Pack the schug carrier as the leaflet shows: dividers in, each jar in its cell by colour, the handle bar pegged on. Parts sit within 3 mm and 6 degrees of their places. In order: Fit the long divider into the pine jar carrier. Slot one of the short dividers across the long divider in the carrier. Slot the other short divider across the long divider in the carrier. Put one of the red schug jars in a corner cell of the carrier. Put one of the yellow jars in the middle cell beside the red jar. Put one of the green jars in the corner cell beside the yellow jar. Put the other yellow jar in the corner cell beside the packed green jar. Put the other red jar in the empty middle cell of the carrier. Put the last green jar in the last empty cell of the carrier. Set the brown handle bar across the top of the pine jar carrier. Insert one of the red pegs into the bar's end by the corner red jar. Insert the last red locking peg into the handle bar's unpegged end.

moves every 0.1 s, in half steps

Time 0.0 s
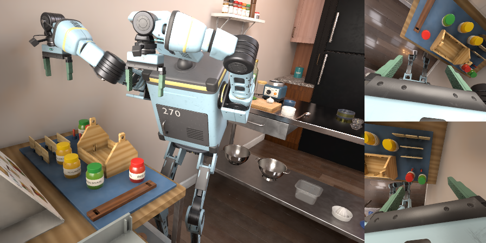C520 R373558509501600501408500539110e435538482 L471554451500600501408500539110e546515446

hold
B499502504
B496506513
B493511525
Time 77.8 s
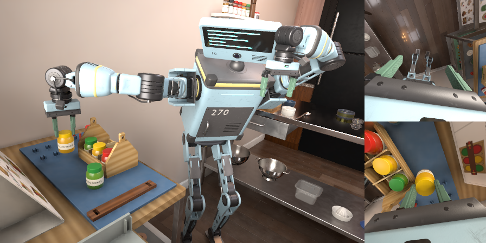C520 R399599459500600501418500443045e474550464 L593554476500600501403500474110e657514515

R569430511500488500500e568456488
R578444527500486500500e577458490
R581458543502484499500
R581474555502484499500
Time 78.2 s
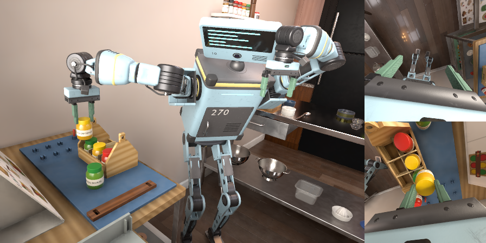C520 R416588466499600501425500434045e490541462 L593554476500600501403500474110e657514515

R577492563501484497500
R564514565501486497500
R548530562502488499500
R528536548502492499500
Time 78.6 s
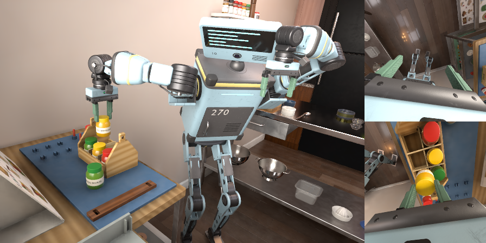C520 R428591480500600501432500427045e502540461 L593554476500600501403500474110e658514515

R514530529500496500500
R502518514500498500500
hold
hold
hold
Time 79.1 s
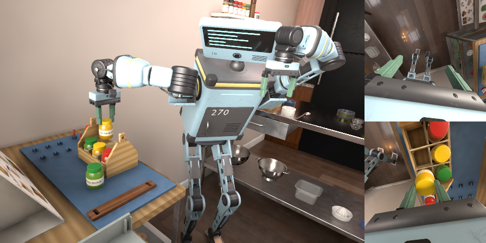C520 R429595482500600501433500426045e502542460 L593554476500600501403500474110e658514515

hold
R496508506
R492518509502500499500
R494526506
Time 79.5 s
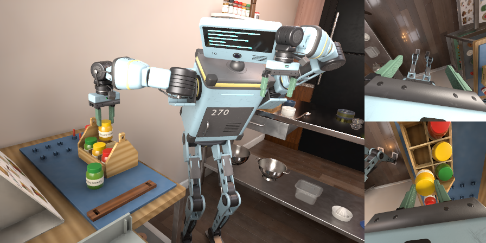C520 R428597483500600501433501426045e501543460 L593554476500600501403500474110e658514515

R496530501
R500538500
R500546500
R500548500
